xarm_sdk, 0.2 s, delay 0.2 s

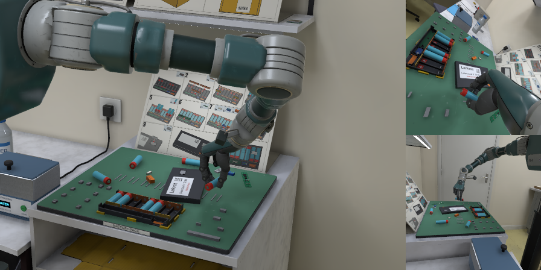R 467 -282 71, 5 -1 -100, 32 95 0, 13, tips 15 32 124, 24 60 126, 6 60 125, -10 42 56, -22 42 51. Base. Camera -780 -726 677, 88 34 -34, 37 -93 4
arm.set_servo_cartesian([467.3, -282.0, 71.2, 179.8, 3.1, 161.2])
arm.set_gripper_position(118)
arm.move_thumb(15.0, 31.7, 124.1)
arm.move_index(24.0, 59.6, 125.8)
arm.move_middle(6.2, 60.4, 125.1)
arm.move_ring(-10.0, 42.1, 56.2)
arm.move_little(-21.7, 41.7, 50.9)
base.move(0.0, 0.0, 0.0)

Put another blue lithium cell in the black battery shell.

arm.set_servo_cartesian([377.7, -234.2, 70.6, 179.8, 6.7, 176.5])
arm.set_gripper_position(1)
arm.move_thumb(16.1, 45.7, 119.6)
arm.move_index(22.0, 51.1, 122.6)
arm.move_middle(6.3, 54.8, 122.3)
arm.move_ring(-10.4, 41.7, 56.6)
arm.move_little(-21.3, 41.9, 50.6)
base.move(-0.1, -0.1, 0.0)
